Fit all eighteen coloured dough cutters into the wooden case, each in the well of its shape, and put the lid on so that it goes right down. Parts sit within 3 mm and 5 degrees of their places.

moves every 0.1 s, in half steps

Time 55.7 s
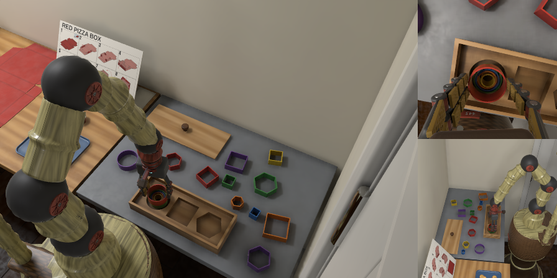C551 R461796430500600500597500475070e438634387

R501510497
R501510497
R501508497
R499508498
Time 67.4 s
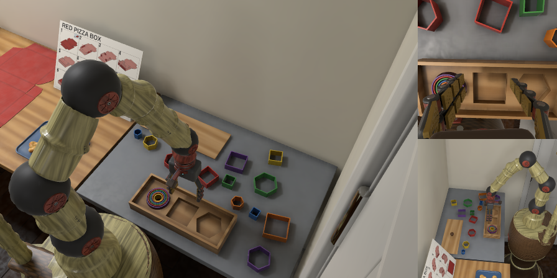C551 R489791425499600501590502456080e448634384

R603498480498508496460
R603498480499508498464
R604498481499508498500
R604500481498508496500
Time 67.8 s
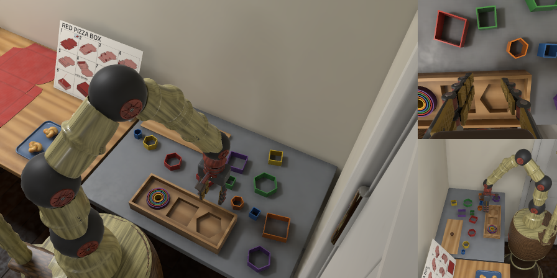C551 R511791421499600501587502450047e459637385

R602500482498508496500
R602498482498508496500
R602498482499508498500
R598502483499508498500
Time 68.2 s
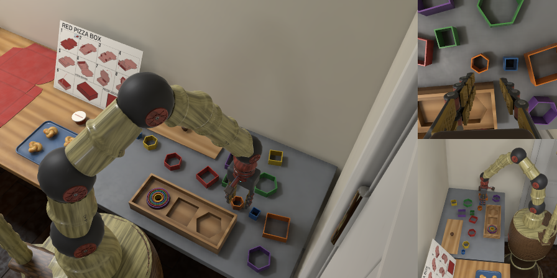C551 R533791417499600500584501445044e472642385

R592508484
R568516487498504496500
R537524493
R512522498501500497500
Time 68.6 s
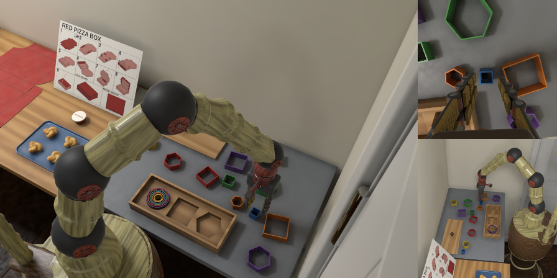C551 R546796415499600500582501443041e482648385

R500512500
R497500499
hold
hold
hold
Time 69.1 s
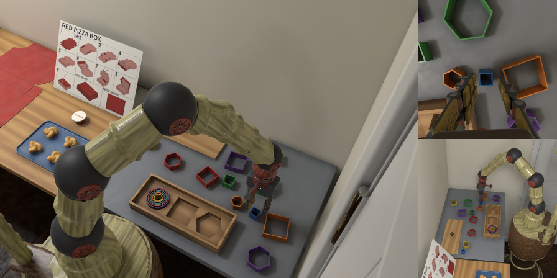C551 R546797415500600500583500444041e483649386

hold
R496496500
hold
hold
hold
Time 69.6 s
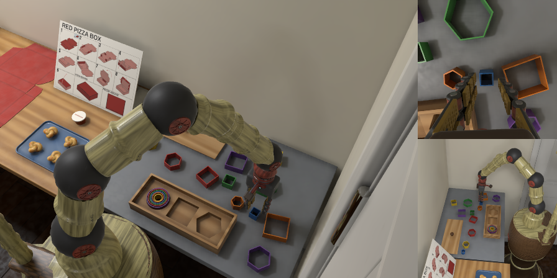C551 R546797415500600500583500444041e483649386

R495514498500502500500
R493532499
R493536499
R497528499500500500483
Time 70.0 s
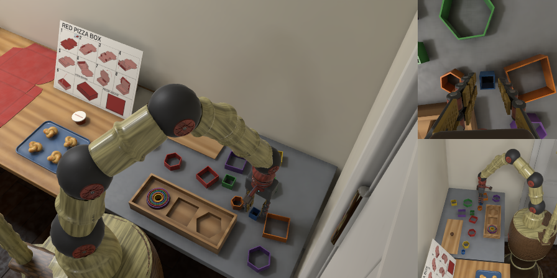C551 R545802415499600500582500443041e485652387

R499514498
R499504498
hold
hold
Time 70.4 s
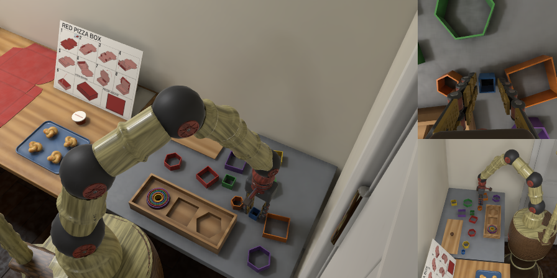C551 R545805415499600500582500443036e486653388

R497496499
hold
hold
hold
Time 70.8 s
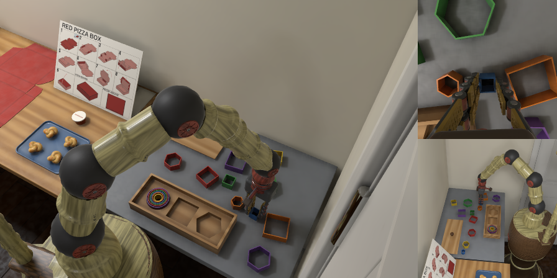C551 R545805415499600500582500443029e486653388

R497472499
R495448498
R479424500
R458420498500498500500
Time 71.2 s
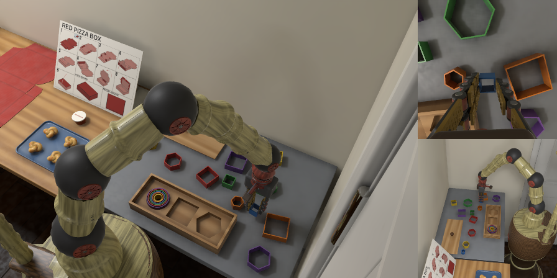C551 R544796415500600500582500443029e481647385

R432436501500496500500
R407464501500496500500
R396486502501496502500
R394494502501496502500
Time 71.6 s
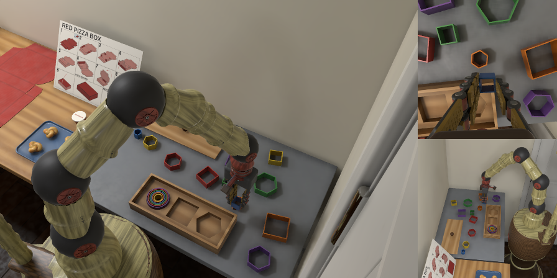C551 R526787416501600501584499445029e466638382

R394498502499496503500
R394498502499496503500
R393498500501494502500
R395498501
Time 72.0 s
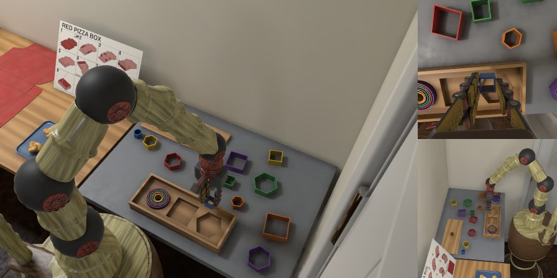C551 R504787417501600500585499448029e453633380

R397500500501496502500
R404506500502496504500
R429516500502496504500
R456522499
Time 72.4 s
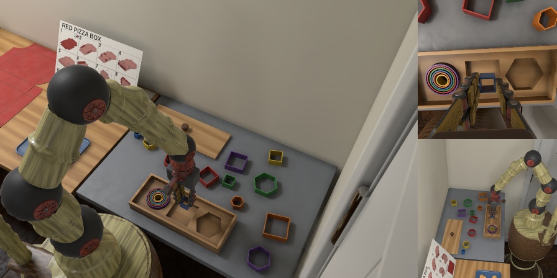C551 R485789417501600501587500451029e444631378

R481520499
R495514498
R499506498
R499502498
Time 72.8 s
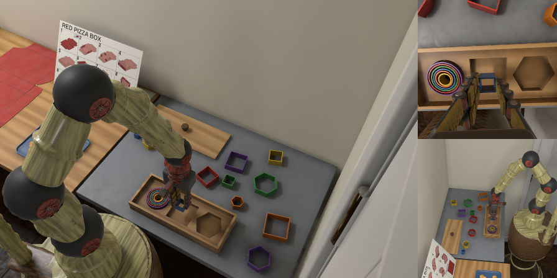C551 R482793417500600501587501451029e445633380

hold
hold
hold
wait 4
R501498497
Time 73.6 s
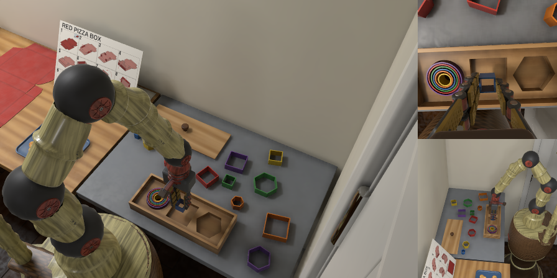C551 R482793417500600501587501451029e445633380

hold
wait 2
R501498497
R503502496
R503506496
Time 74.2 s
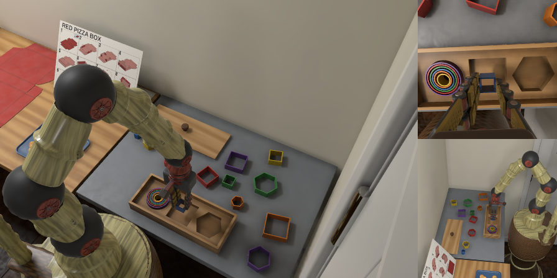C551 R483793417500600501587501451029e446633380

R501510497
R499510498
R499508498
R499508498
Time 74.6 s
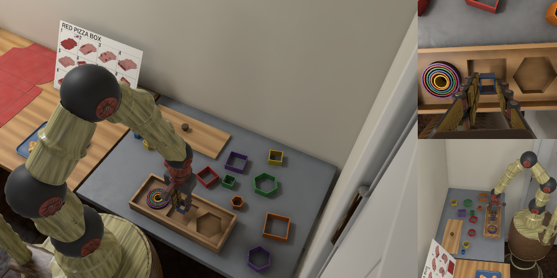C551 R483796417500600501587501451029e448634382

R499508498
R499508498
R499508498
R498510496
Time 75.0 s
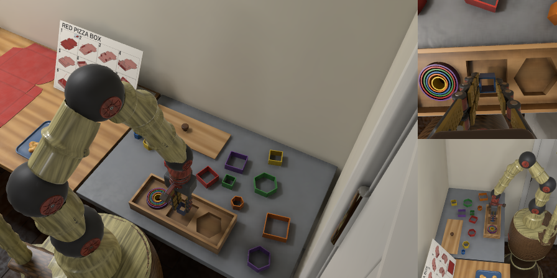C551 R483798417500600501587501451029e449636384

R498510496
R499508498
R499508498
R499508498
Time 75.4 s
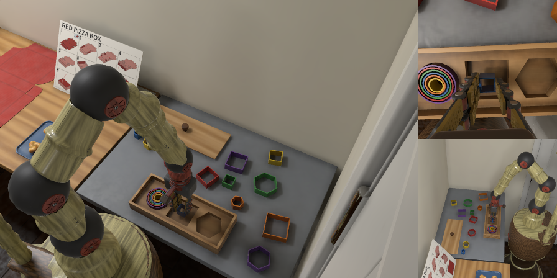C551 R483801417500600501587501451029e451637385

R499508498
R500504500
R500502500
hold
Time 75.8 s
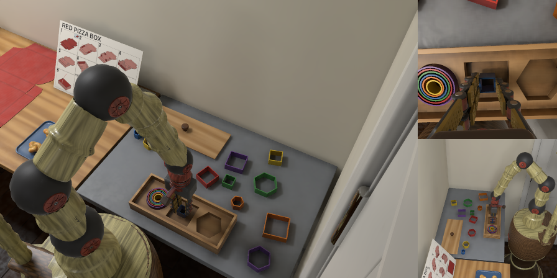C551 R483803417500600501587501451029e452638386

hold
hold
R498498496500500500510
R499498498500500500508
hold
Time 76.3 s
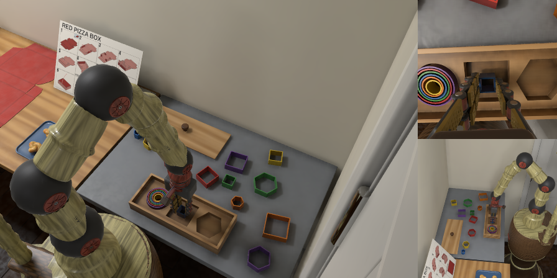C551 R483803417500600501587501451029e452638386

hold
hold
hold
R499486498
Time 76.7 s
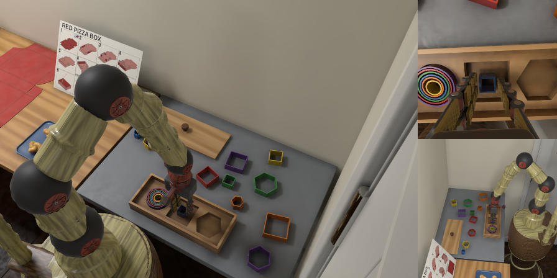C551 R483803417500600501587501451037e452638386

R499464498
R513448507
R538446527500498500500
R562458546498496501510
